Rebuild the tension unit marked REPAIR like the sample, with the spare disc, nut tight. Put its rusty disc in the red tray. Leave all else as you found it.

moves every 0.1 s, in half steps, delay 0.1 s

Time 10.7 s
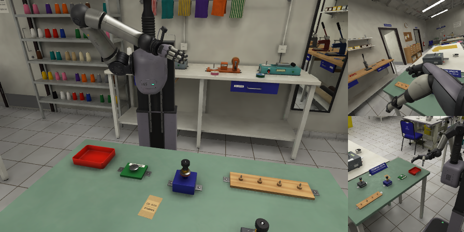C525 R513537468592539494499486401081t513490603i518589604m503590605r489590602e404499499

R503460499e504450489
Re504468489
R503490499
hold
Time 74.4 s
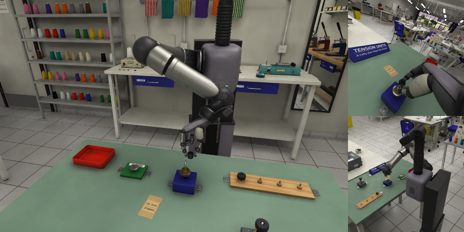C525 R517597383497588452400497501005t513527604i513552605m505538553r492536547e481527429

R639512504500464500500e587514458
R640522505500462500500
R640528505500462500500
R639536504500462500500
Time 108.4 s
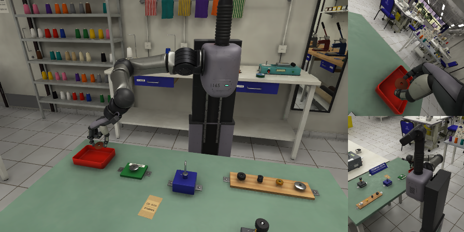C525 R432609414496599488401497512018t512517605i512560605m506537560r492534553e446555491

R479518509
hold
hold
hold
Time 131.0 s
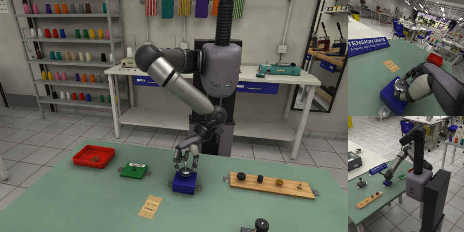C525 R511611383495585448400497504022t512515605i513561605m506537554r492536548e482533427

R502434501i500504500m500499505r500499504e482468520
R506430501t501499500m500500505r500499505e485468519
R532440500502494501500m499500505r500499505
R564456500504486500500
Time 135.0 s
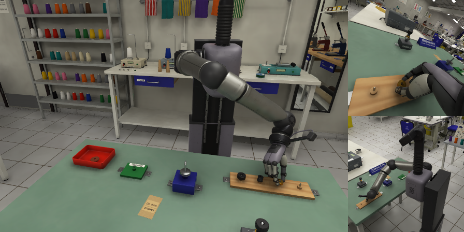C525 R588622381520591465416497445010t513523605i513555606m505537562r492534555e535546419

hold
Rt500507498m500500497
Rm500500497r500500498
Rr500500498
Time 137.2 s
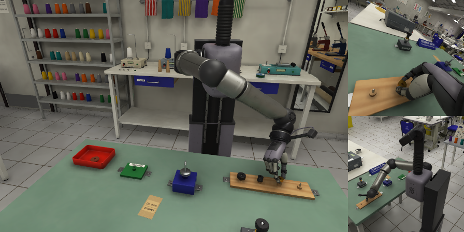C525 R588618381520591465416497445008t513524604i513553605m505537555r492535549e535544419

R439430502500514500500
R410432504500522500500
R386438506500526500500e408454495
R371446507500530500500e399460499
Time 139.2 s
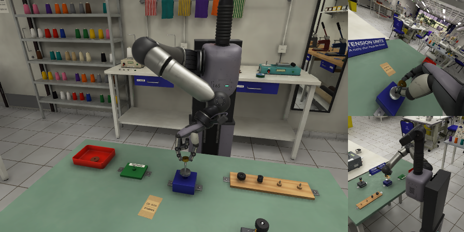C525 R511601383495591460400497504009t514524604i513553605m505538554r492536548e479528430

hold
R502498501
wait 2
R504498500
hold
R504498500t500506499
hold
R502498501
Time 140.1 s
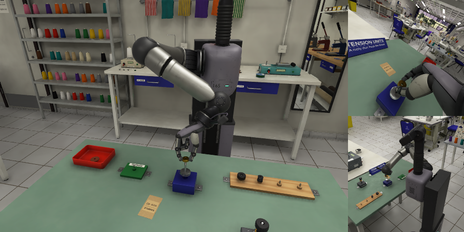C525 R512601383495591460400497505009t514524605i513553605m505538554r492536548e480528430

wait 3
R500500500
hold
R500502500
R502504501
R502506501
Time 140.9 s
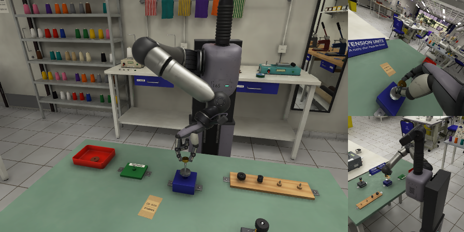C525 R511601382495591460400497504009t513524605i513553605m505538554r492536548e480528430

hold
hold
hold
R502500501
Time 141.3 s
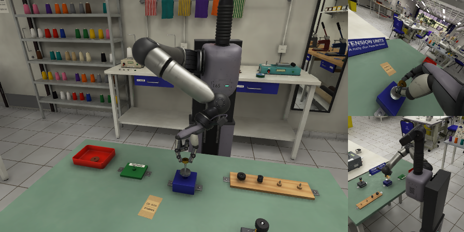C525 R511602382495591460400497505009t513524605i513553605m505538554r492536548e480528430

Rt499507498
hold
hold
R502504501
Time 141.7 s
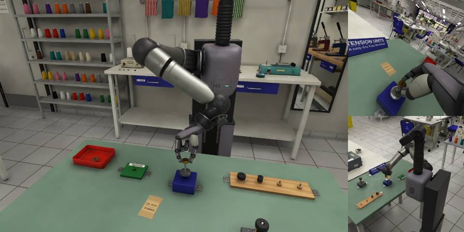C525 R511602382495591460400497504009t513524604i513553605m505538554r492536548e480528429

R502508501
R502520501
R502528501
R502536501
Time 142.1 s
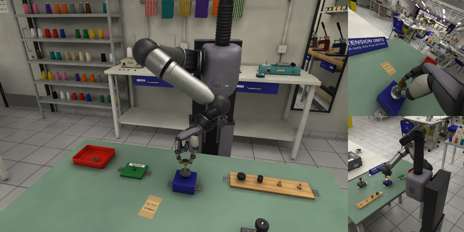C525 R511603382495591460400497505009t512524604i513553605m505538554r492536548e480529429

R502538501
R501534503
R501524503
hold
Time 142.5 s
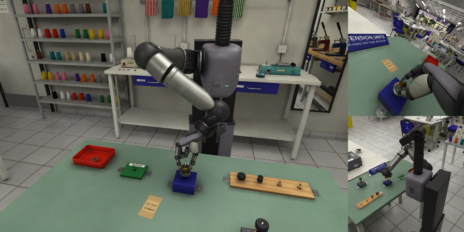C525 R511609382495591460400497505009t512524604i513553605m505538554r492536548e481532428

Rt502507499
R502502501
hold
hold
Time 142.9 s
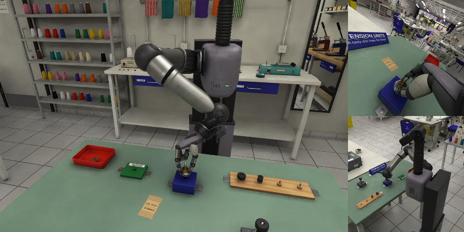C525 R511611382495591460400497504009t513524605i513553605m505538554r492536548e482533427

R502500501
Rt500505499i501495499
R502498501t500502500i500498500
R502496501t500499500i500501500
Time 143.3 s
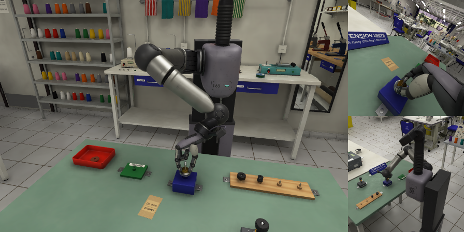C525 R511611382495591460400497504009t514524605i513553605m505538554r492536548e482533427

R502490501t500498500i500502500
R502484501t500497500i500503500
R502470501t500496500i500504500
R502458501t500496500i500505500m500499504r500499503
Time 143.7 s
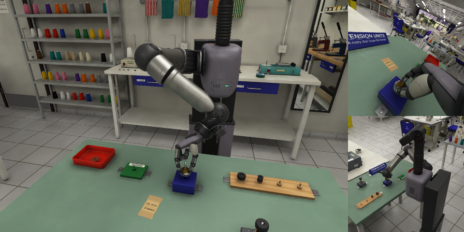C525 R511610382495591460400497505013t513521605i513555606m505538554r492536548e481532427

R502446501m500500505r500499504
R508440502t499499500m500500505r500499505e488476514
R531448502498492499500i499501500m500500505r500499504
R563460504497484498500m500499504r500499503
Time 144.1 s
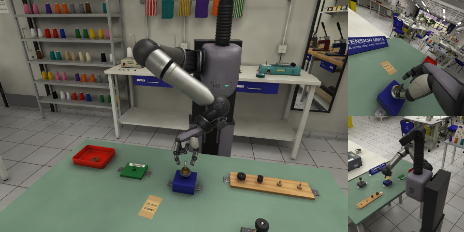C525 R511603382495591460400497505018t513518605i513560606m505537558r492535552e480529429

R595480504496476500500r500499502
R619494506494472499500
R632506507494468499500r500500501
R638514505494466499500
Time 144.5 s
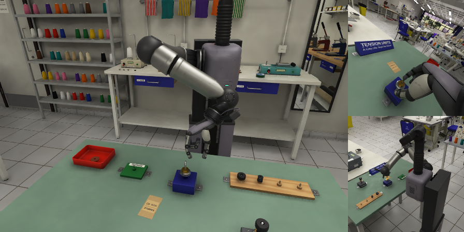C525 R523598383500591458400497495018t513518605i512560606m505536562r492533555e485527427

R638520505494466499500
R637526507494466499500
R635532506494466499500e592530472
R632538507494466499500
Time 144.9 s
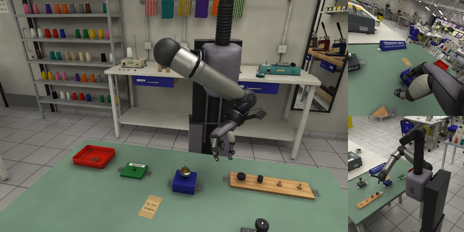C525 R544601383508589455403497477018t513518605i512560606m505536562r492534555e500528421

R628546507495466497500
R621556507495468497500
R598564506495474497500
R574568503495482497500
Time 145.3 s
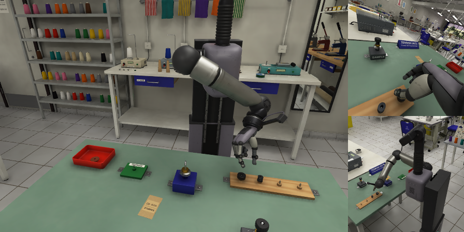C525 R564608384516588455408497461018t513518605i512560606m505536562r492534555e514534418

R545562503497490498500
R521552503498494499500
R508538502
R502526501
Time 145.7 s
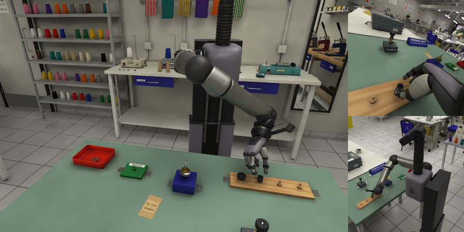C525 R573618384521587455411497454018t513518605i512560606m505536562r492534555e523541417

hold
hold
hold
hold
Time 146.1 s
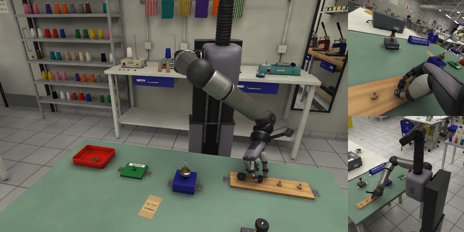C525 R573621384521587455412497453018t513518605i512560606m505536562r492534555e524543417

hold
hold
R499500502
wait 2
Rt500507500i500493500
R499498502
Rt500507499i500493499
Rt500507499i501493499
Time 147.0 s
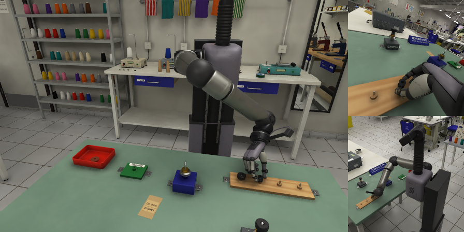C525 R573621384521587455412497453011t513522605i512556606m505536562r492534555e524543417

Ri501494500
Rt500501500i500499500
Rt500503499i500496499
Rt501508497i501492497m500500497r500500498
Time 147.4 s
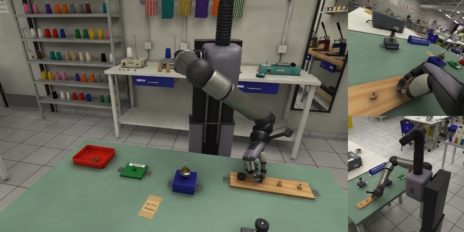C525 R573621384521587455412497453006t513526605i513552606m505536562r492534555e524543417

hold
Rt501509497i502491497r500500497
Rm500500497
Rt501509498r500500498
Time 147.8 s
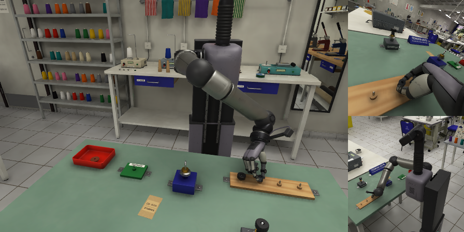C525 R573621384521587455412497453004t513527604i513551605m505536560r492534553e524543417

Rm500500497r500500498
hold
Rm500500497r500500498
R500496500
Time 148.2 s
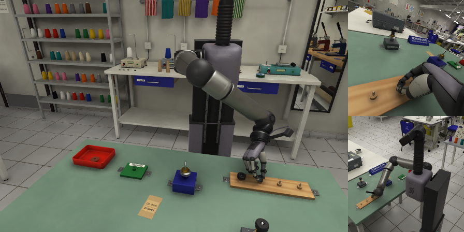C525 R573621384521587455412497453004t513527604i514551605m505537556r492534551e524543417

R500492500m500500498r500500498
R500482500
R501470503m500501499r500501498
R495454501500502500500
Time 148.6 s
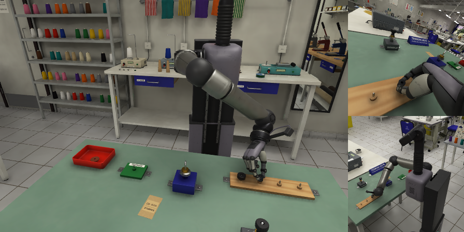C525 R573620384521587455412497453004t513527604i514551605m505537554r492534549e523543417

R485440503500504500500
R461430500500510500500
R433428501500518500500i500492498m500500499r500501499
R406430499500524500500
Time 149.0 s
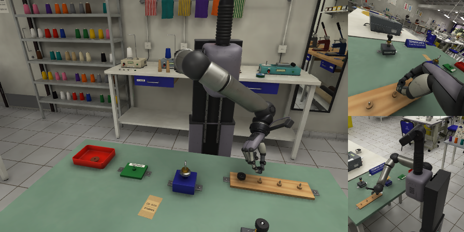C525 R570611384520587454411497455005t513527604i514551605m505538553r492535547e520537417

R386438501500530500500e407460513
R374446502500532500500
R368456500500534500500
R367464499500534500500
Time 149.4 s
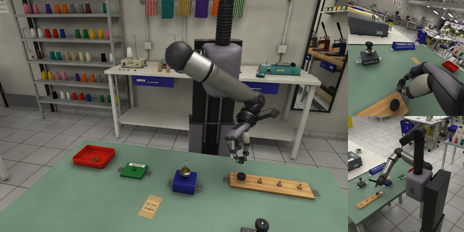C525 R552602384513587452405498469005t513527604i513551606m506537552r492536547e507530419

R364470500499536502500
R364478500501536503500
R364484500501534503500
R375494500502532501500
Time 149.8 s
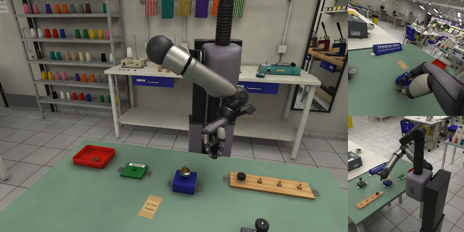C525 R531597383504587450401497487005t513527604i513551606m506537552r492536547e492526424

R390504499500528500500e429510535
R417512500500522500500
R444518500500516500500
R469516501
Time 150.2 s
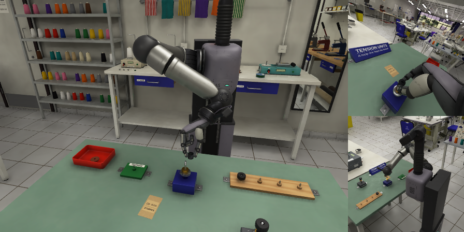C525 R514598383497587451400498502005t513527604i513551606m506537552r492536547e480526430

hold
R497504501
hold
hold
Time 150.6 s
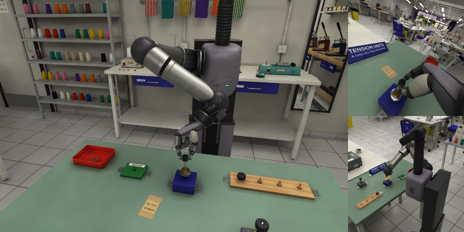C525 R511600383495587451400497505005t513527604i513551606m506537552r492536547e478528431

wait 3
R503498502
R506498501
hold
hold
R502500501
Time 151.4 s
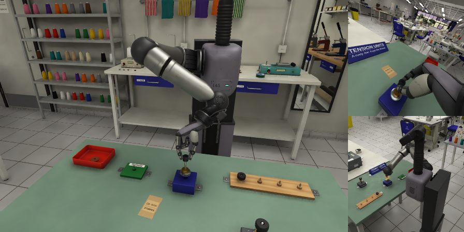C525 R512600383495587451400497505005t513527604i513551606m506537552r492536547e479528430

hold
Rt501508498i501491497r499501500
hold
hold
R503500502
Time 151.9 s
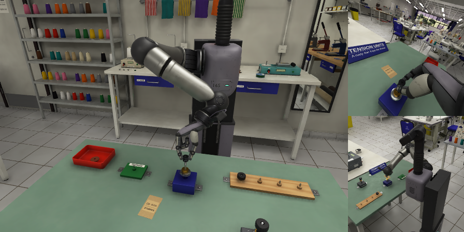C525 R511600383495587451400497505005t513527604i513551605m506537552r491536547e479528430

R503504502
R503508502
hold
R502504501
hold
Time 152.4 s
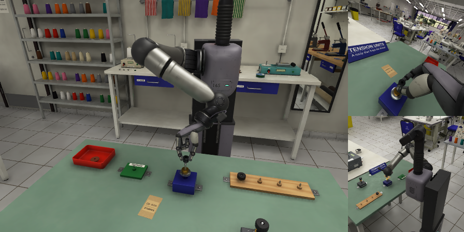C525 R512601383495587451400497504005t513527604i513551605m506537552r491537547e479528430

hold
hold
R502502501
R502506501
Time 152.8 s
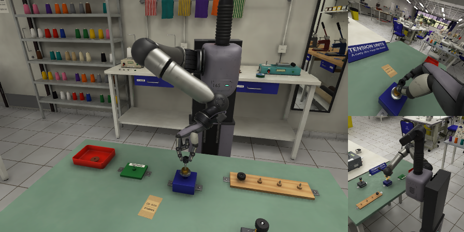C525 R512601383495587451400497504005t513527605i513551605m506537552r491537547e479529430

R502514501
R502522501
R502528501
R502530501
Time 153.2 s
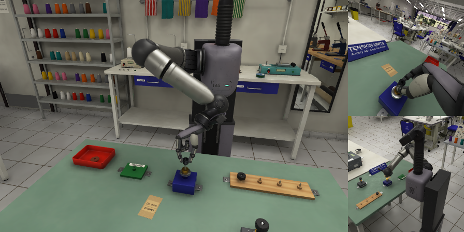C525 R512603383496587451400497505005t513527605i513551605m506537552r491537547e479529429

R502526501
R502518501
hold
hold
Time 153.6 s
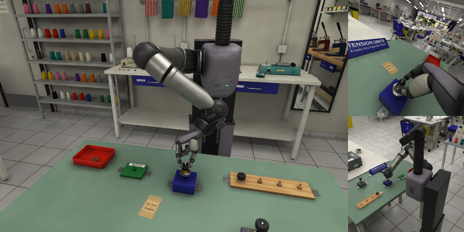C525 R511607383495587451400497505005t513527605i513551605m506537552r491537547e480532428

hold
hold
R503498502t501506498i501493498
R503494502t500502499i500498499
R503488502t500499500i500501500
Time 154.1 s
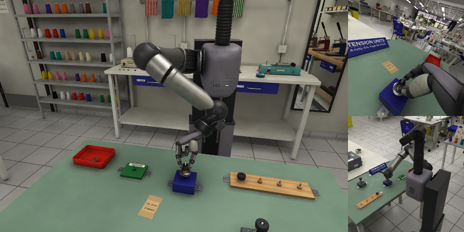C525 R511608383495587451400497505005t513527605i513551605m506537552r491537547e480532428

R502478501t500498500i500502500
R502460501t500497500i500503500
R502444501t500496500i500504500
R502444501t500495500i500506500m500499504r500499504
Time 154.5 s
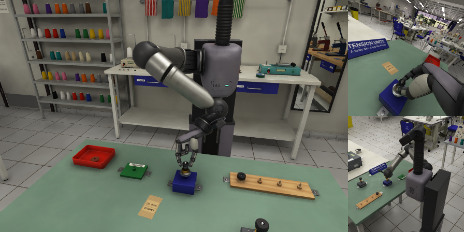C525 R512606383496587451400497504008t513524604i513553605m506537552r491537547e480531429

R502452501t500497500i500504500m500500505r501497505
R502468501m500500505r501498505
R502478501m500500505r500499505
Rm500500505r500500504
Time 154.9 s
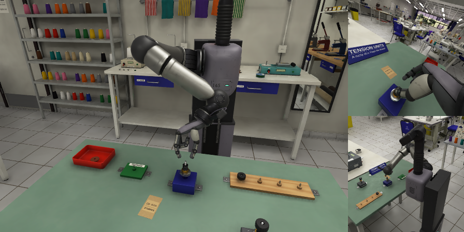C525 R512598383496587451400497505015t513520604i513558605m506537557r492534551e479527431

Rm500500502
Rm500500502
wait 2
Rt500499500i500502500m500500501
Rt500493501i501509501m499501510
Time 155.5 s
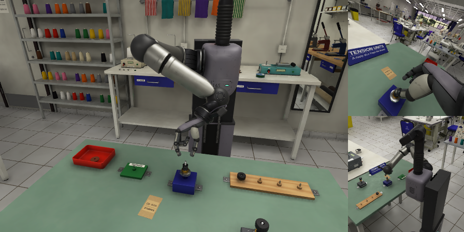C525 R511597383496587451400497505015t513520604i513559605m506537562r492534555e478526431

Rt500482502i503519502m498511529
Rt500474499i506525499m498533539
Rt500476497i505521497m500550531
Rt500485497i504511497m501539515
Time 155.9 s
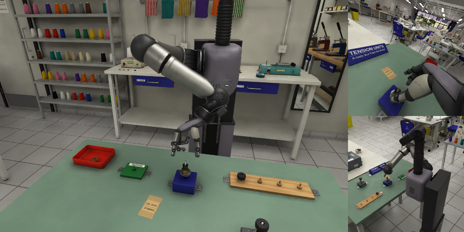C525 R511597383495587451400497505055t513500606i517581607m503555598r492534555e478526431

Rm502522502
Rm501509500
hold
Rm500503500
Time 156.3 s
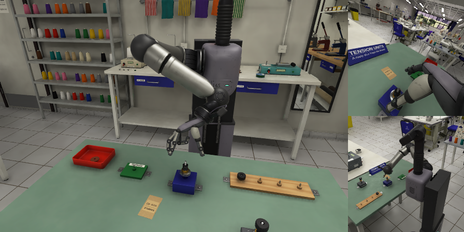C525 R511597383495587451400497505081t513489603i519586605m505588605r492534555e478526431

R506496501499496502500t500508501i500493500m500490500
R511492502501490503500t500512501i500489500m500489500
R521490503504480505500t500514501m500488500
R531490502507468508500t500513500i501491499m500488500
R540492502510458510500t500512500i501489500m500488500
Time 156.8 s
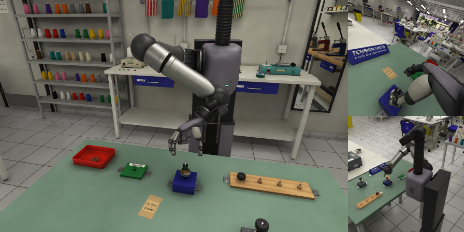C525 R513596383497587451400496501064t513500604i519576605m505578605r492534555e479525431

R546496504511452513500t500503500i500497500m500495500
R546500504513450514500t500506500i500497500m500498499
R548502505511448513500t500503500i500497500m500496500e508492498
R546504504512448511500t500504500i500495500
